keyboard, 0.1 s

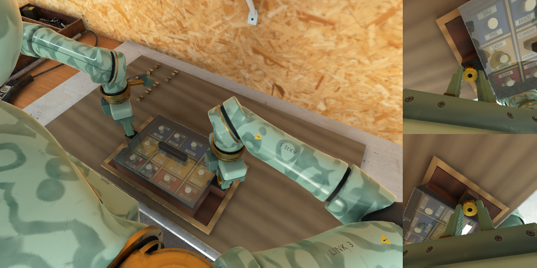R 55 546 302, -1 100 0, 28 0 -96, 25. L -208 546 467, 0 100 0, 35 0 -94, 25. Base. Camera 639, 0 78 63, 100 0 0

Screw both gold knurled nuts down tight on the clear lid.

R> d1 s1 e2 x25 L> e1 x25
